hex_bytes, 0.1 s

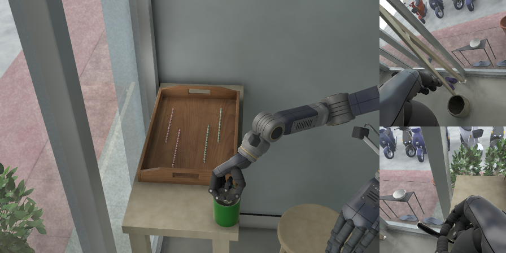R 65 979 859, -3 74 -67, -98 12 18, 0, tips 17 38 106, 19 53 108, 7 44 69, -10 41 61, -22 40 55. L 299 783 593, 0 100 0, 80 0 60, 96, tips 15 12 123, 21 -106 124, 4 -106 125, -13 -107 122, -28 -104 102. Camera 1088, -2 64 77, 100 3 0

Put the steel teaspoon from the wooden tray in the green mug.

7E97FF80E800800800FFF800800800800800800800800800800800800800800800800800800800800800000800800800800800800800800800800800800800800800
